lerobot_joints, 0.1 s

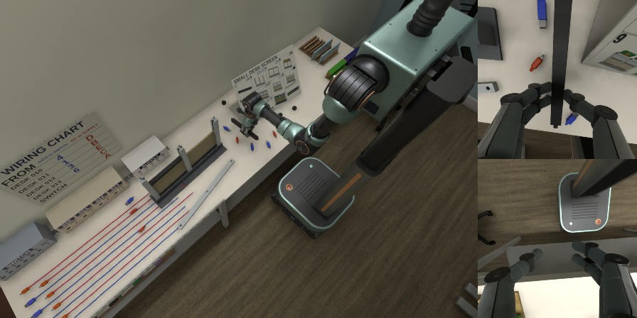R joints -49 9 120 9 -74 -85, 130 -257 84, -5 4 -100, 2 100 4, 45, tips 0 -31 145, 12 30 146, -12 30 146. L joints 2 3 85 0 -87 94, 423 266 76, 0 4 -100, 8 -100 -4, 13, tips 0 16 145, 12 -14 147, -12 -15 146. Torso joints 878. Base. Camera -80 812 1271, 32 -30 -90, -69 -73 0
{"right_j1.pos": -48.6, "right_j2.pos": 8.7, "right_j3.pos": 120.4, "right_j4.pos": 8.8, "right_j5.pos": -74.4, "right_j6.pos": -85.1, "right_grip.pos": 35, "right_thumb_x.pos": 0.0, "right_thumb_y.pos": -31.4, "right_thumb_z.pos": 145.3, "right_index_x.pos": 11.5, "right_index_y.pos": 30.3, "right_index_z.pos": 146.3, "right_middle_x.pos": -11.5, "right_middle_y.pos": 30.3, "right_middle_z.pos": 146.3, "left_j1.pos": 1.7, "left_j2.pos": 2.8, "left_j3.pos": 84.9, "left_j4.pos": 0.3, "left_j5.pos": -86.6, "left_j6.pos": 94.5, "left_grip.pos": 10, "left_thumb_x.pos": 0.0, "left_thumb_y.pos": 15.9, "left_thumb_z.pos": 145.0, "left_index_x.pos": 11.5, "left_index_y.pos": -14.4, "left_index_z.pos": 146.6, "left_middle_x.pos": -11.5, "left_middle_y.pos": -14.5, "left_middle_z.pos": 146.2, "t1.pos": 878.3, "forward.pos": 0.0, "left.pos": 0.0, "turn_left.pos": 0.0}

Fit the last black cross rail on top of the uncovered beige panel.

{"right_j1.pos": -48.6, "right_j2.pos": 8.8, "right_j3.pos": 120.4, "right_j4.pos": 8.8, "right_j5.pos": -74.3, "right_j6.pos": -85.1, "right_grip.pos": 36, "right_thumb_x.pos": 0.0, "right_thumb_y.pos": -31.7, "right_thumb_z.pos": 145.3, "right_index_x.pos": 11.5, "right_index_y.pos": 30.6, "right_index_z.pos": 146.3, "right_middle_x.pos": -11.5, "right_middle_y.pos": 30.6, "right_middle_z.pos": 146.3, "left_j1.pos": 0.0, "left_j2.pos": 8.1, "left_j3.pos": 91.2, "left_j4.pos": 5.5, "left_j5.pos": -91.0, "left_j6.pos": 84.8, "left_grip.pos": 0, "left_thumb_x.pos": 0.0, "left_thumb_y.pos": -0.3, "left_thumb_z.pos": 138.4, "left_index_x.pos": 11.5, "left_index_y.pos": -1.7, "left_index_z.pos": 141.9, "left_middle_x.pos": -11.5, "left_middle_y.pos": -2.6, "left_middle_z.pos": 141.3, "t1.pos": 878.3, "forward.pos": 0.0, "left.pos": -0.2, "turn_left.pos": 0.0}
